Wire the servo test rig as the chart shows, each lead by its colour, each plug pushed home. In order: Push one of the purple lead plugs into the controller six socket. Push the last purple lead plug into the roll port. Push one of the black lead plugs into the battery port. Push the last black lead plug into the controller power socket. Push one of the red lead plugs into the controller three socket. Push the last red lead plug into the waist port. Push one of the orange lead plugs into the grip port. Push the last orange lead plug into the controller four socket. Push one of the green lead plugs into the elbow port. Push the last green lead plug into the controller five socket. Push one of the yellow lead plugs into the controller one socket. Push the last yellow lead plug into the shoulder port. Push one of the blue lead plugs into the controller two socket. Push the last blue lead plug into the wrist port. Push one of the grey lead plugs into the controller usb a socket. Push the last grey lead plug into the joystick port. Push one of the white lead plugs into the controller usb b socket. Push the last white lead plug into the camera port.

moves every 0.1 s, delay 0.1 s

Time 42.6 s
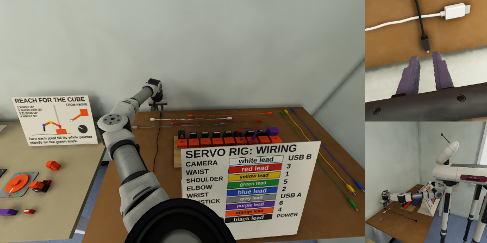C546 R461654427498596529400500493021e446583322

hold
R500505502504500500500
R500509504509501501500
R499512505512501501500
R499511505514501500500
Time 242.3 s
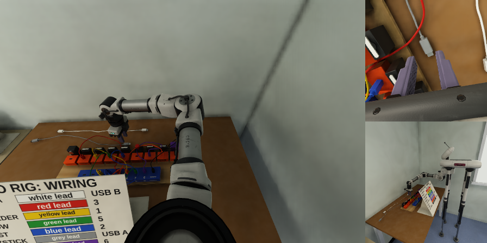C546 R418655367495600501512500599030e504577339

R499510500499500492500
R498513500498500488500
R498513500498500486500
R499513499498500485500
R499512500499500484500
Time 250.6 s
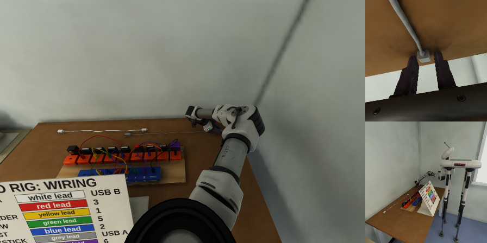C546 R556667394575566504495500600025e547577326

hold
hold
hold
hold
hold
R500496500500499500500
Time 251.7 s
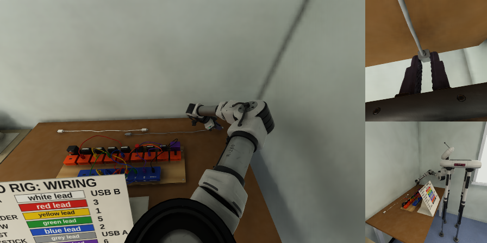C546 R556658393574567511485500599015e551569322

R477455495499484503500e513463481
R465462493498484504500e513479483
R455472492498484504500e508488489
R450481491498485504500
R447489490497485504500
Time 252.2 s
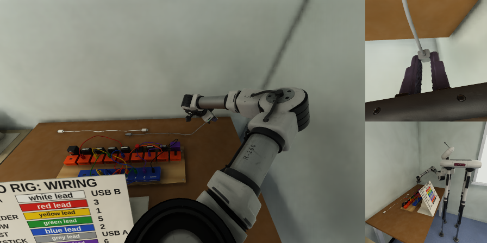C546 R541637390563572531456500590015e557553313

R445494490497484505500
R445495490496484505500
R446496489495485506500
R445496489495486506500
R445496490495486506500
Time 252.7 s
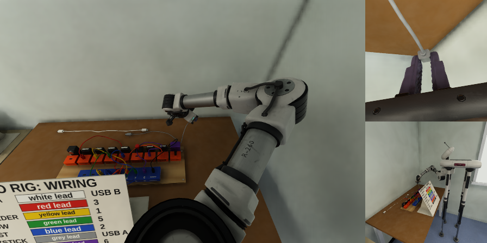C546 R512633385545579542432500573015e553549315

R445496490493486506500e488504511
R446497489492486506500
R446497488492486506500
R446497486492487505500
R447497483491488505500
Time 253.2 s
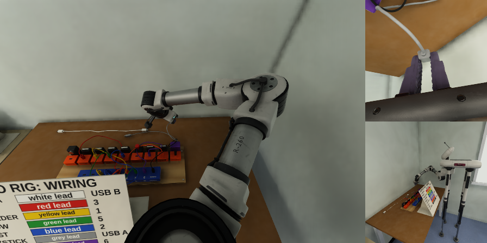C546 R482631378526588541415500553015e546550321

R448497481489488505500
R449498478489488506500
R450499476489489505500
R451499474488489505500
R452499472487490504500
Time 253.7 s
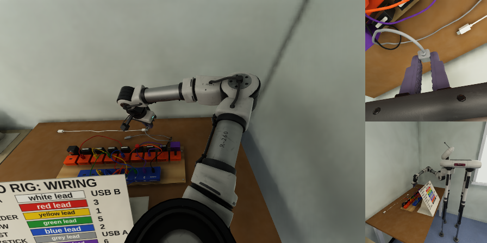C546 R454630367510596527406500533015e534553329

R453499470486491504500
R454500468486492503500
R454500468486492503500
R454500468485492503500
R455500468485493503500
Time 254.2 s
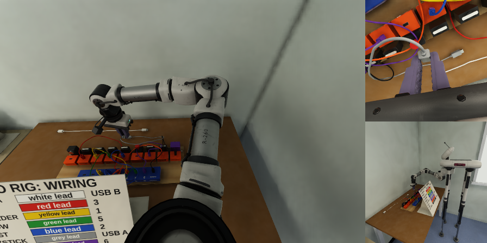C546 R429629351501600503401500517015e517559336

R455500467485494502500
R454501468485494501500
R454502468484494501500
R455505468484495502500
R456510469484496501500
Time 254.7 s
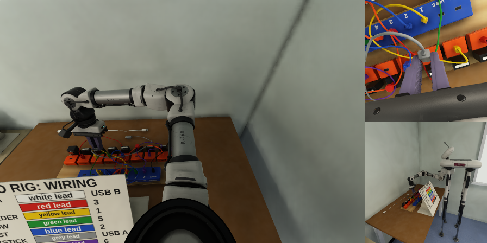C546 R404630333500597474400501504015e494569339

R460519472484496501500
R467530477484497500500
R478537484484498500500
R490536492484498500500e480530491
R497529498487498500500
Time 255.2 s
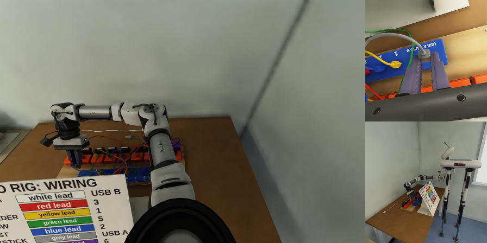C546 R386642320502584446400501497015e473585335

R500520500492499500500
R501512500496499500500
R500505500
hold
hold
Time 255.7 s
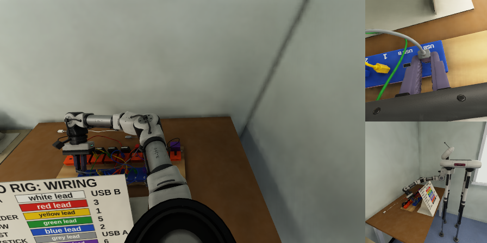C546 R385652319503576435400500495015e469593333

hold
hold
hold
R500499501
hold
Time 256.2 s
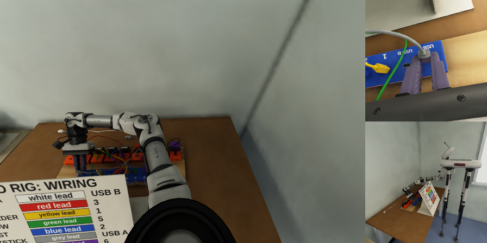C546 R385652319503576435400500495015e469593333

hold
hold
hold
R500501500
R500503500
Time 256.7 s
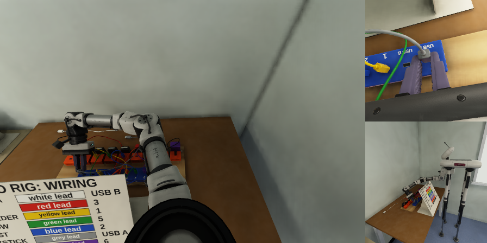C546 R385652319503576435400500495015e469593333

R500506501
R500506501
R500506500
R500506500
R500506500
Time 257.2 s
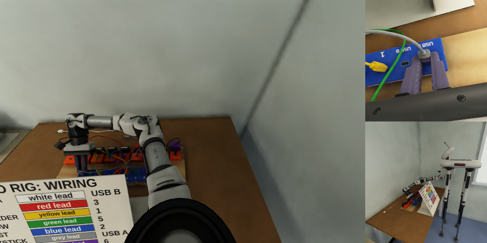C546 R385654319503576435400500495015e468594332

R501507500
R501508500
R500509500
R500510500
R500510500
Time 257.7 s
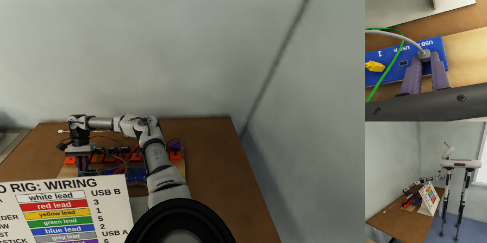C546 R385656320503575434400500495015e468596332

R500512500
R500500500500500500500
R500499500501500500500
hold
hold
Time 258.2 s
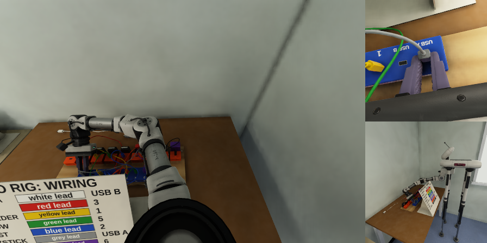C546 R385656319503575434400500495015e468596332

hold
hold
R500499500500500500515
hold
R501498500
hold
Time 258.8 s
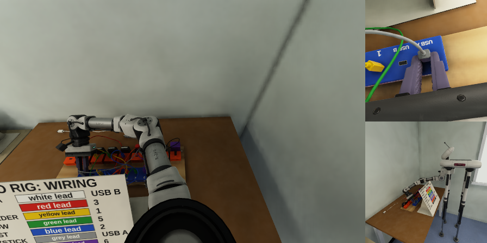C546 R385656319503575434400500495015e468596332

hold
R500500500
R500500501500501500500
R500495505501503500500
R500488509501505500500
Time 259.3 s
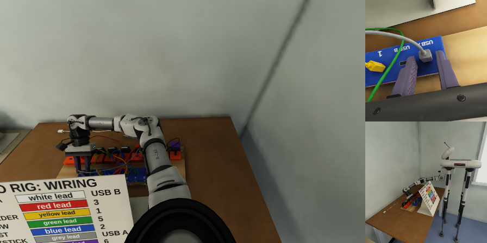C546 R385656320502575434400500496030e469596332

R499482512502511500500
R499479511504517499500
R500476510504519499500
R500475507504519499500
R500478504504519499500
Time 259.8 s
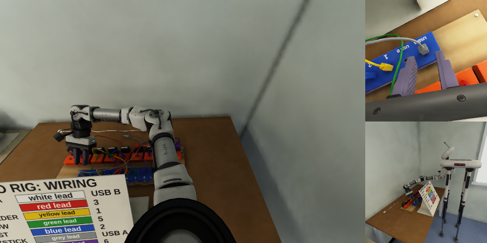C546 R385645325487579440402500522030e477590336

R500482502504519499500
R500484501503519499500
R500484501503519498500
R500484501503519498500
R500483502503519498500
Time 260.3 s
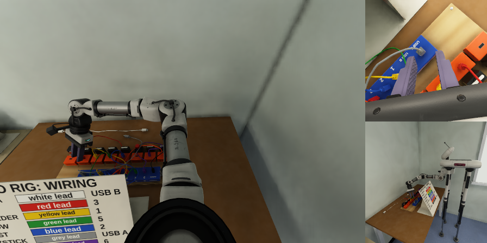C546 R385635326470584454416500555030e490581339

R500484503503519497500
R500485505503519497500e510471499
R499486507503519497500e506472499
R499487510502519496500
R499489512502519496500
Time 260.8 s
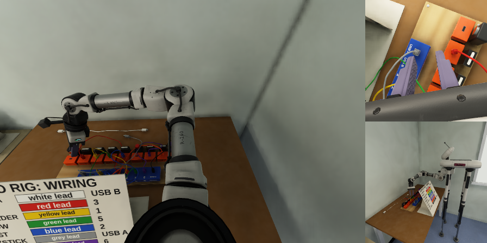C546 R384627329461588472441500581030e497568339

R499491514502519496500
R499493514502519497500
R498494514502518496500
R498495515501519496500
R499496516501519496500
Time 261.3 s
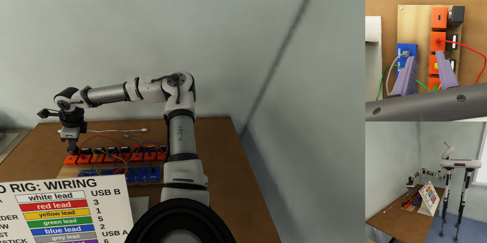C546 R383623336461591489473500596030e496557337

R499498517501519496500
R499499516500519496500
R498499516500519496500
R499499517500519495500e489495498
R499499516500519496500e490502500
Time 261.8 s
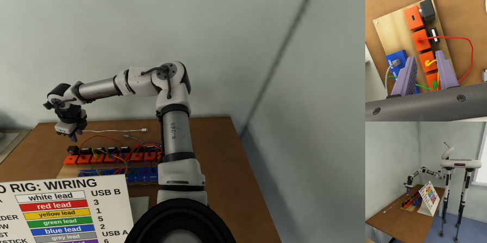C546 R383622345466594502509501600030e491549335

R500500516499519496500
R501500516499519496500
R502500516499519496500
R503500516499519496500
R503500516498519496500
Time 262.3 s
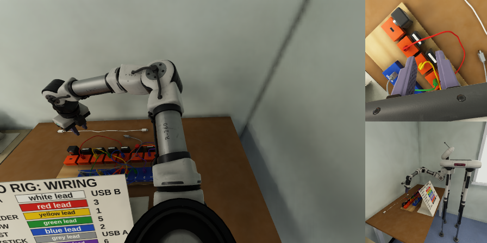C546 R383622354476596511543500590030e485548334

R505500516498519496500
R505500513498517497500
R504500508499510498500
hold
hold
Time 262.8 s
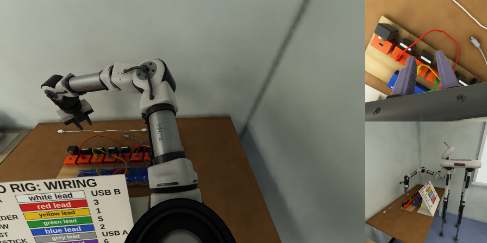C546 R385622360485598513566500575030e481546332

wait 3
R500501500
hold
hold
R500500501499501500500
R503500506498508499500
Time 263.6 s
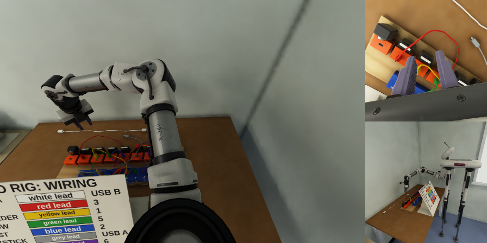C546 R385622360485598513566500575030e481547332

R506500511498515498500
R509500513497518497500
R510500513497519497500
R511500512496519498500
R512500511496519498500
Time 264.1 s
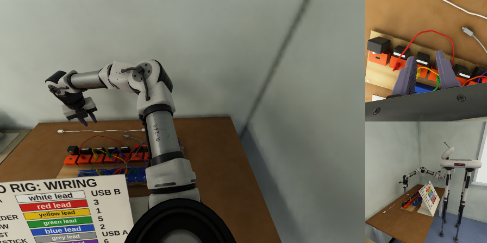C546 R389622366492599512585500553030e478547332

R513501510496519498500
R513500509496519498500
R514500509496519498500
R514500508496519499500
R515501508496519499500
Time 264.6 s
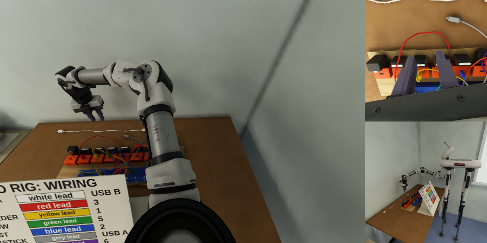C546 R396622372498600505598500520030e479548332

R515501507496519499500
R515501507496519500500
R515502507496519500500
R514504506496519500500
R514505506496519501500
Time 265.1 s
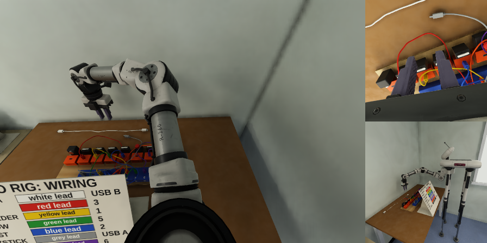C546 R404623375500600498599500484030e482548333

R514506506496519501500
R513508506496519501500
R511510505496519502500
R511511505496519502500
R510512504496519502500
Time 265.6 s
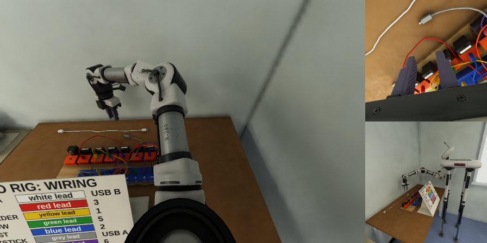C546 R411627378495600492587500450030e488550335

R508514504497519503500
R506515503497518503500
R506515503497518503500
R505515502497519503500
R504516501497519503500
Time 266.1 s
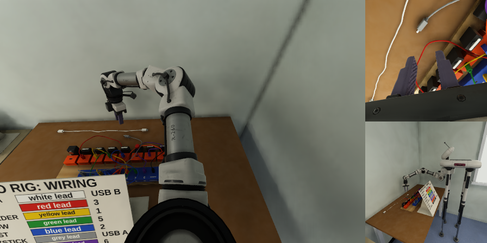C546 R415635380486598489564500423030e494553336

R502516501498519504500
R502516501498519504500
R502516501498519504500
R501516500499519504500
R501516500499519504500
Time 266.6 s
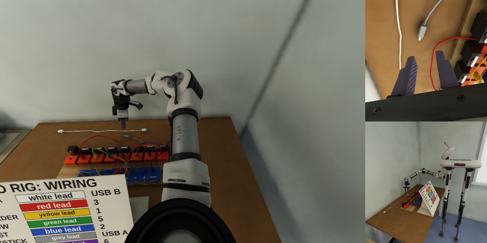C546 R416643381476597492533500406030e499555337

R500516500499519504500e505497499
R499516500499519504500
R500515500500518504500
R501514500500515503500
R501513500500511502500
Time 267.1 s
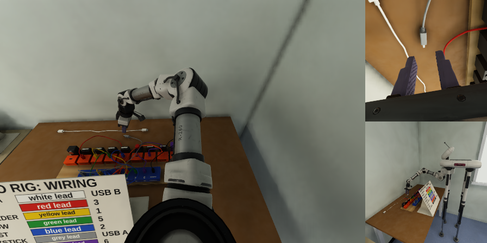C546 R417652381467595500499500400030e502554336

R500508500500506502500
hold
hold
hold
R497504501501500504493
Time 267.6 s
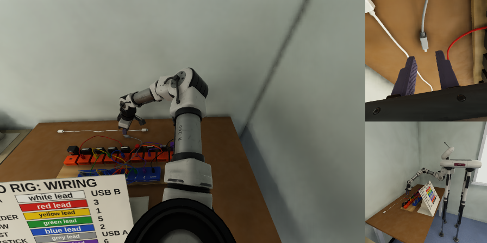C546 R417655381466594503491500400030e502554336

R495509501501500509500
R496512501501500513500
R496512501501500516500
R496512501502500517500
R497512501502500518500
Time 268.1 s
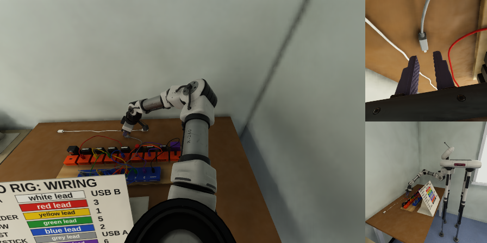C546 R414660381447585504491499400023e510563338

R498512500502500518500
R500512500502500517500
R500511501502500514500
R500510501501501511500
R500507500
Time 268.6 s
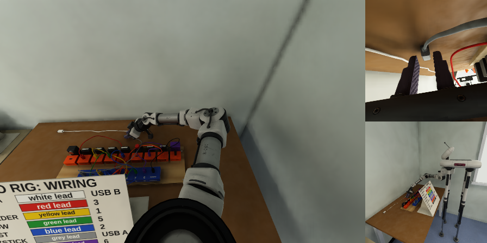C546 R414666381425566507491500400023e526587335

R500503500500500502500
hold
hold
R500500500500500500477
hold
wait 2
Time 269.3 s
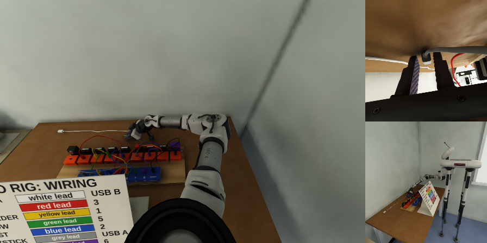C546 R414667381423563507491500400023e528593333

hold
hold
R500499500
R500493500500498499500
R500486500500496498500
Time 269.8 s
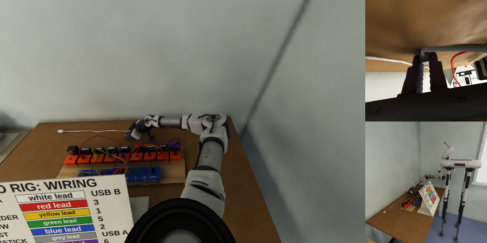C546 R414667381423563507491500400011e528593333

R500479500500491495500
R500475500500485493500
R500473500500483492500
R500474500501483492500
R499476499501483492500
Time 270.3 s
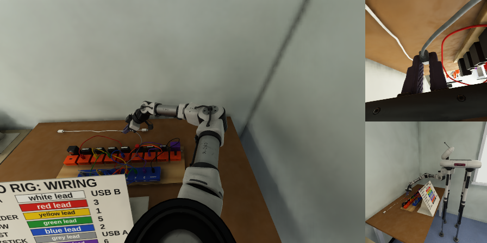C546 R414655381430571491513500401011e524585335

R500479500502482492500
R500480500502483492500
R500480500503483492500
R501479500504483493500
R502479499504483493500
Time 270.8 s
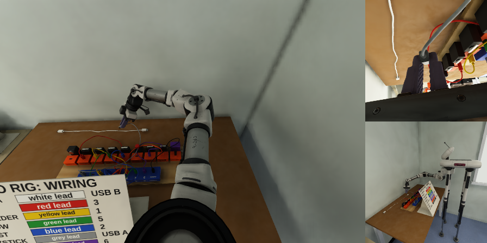C546 R414643381448581474545500410011e512576338

R502480499504483493500
R503480499505483493500
R504480499505483493500
R506481499505483494500
R507482498506483494500
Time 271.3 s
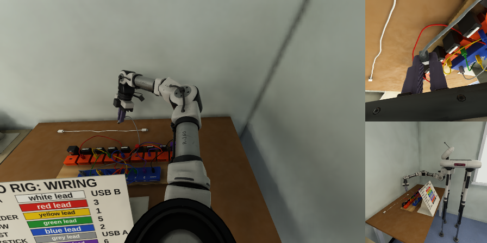C546 R416632381468589468571500429011e501568339

R509482497507483495500
R511483497507483495500
R513485497507483495500
R515488496507483496500
R518491496507483497500
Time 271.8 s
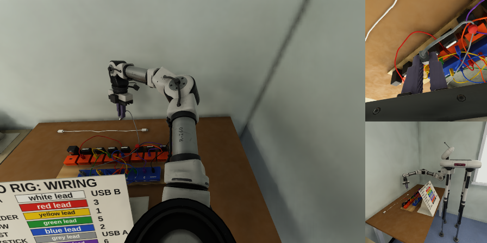C546 R421623379486595473589500455011e498560338

R519494495507483497500
R519496495508483497500
R519498494508483498500
R519500493508483499500
R518500491508483499500
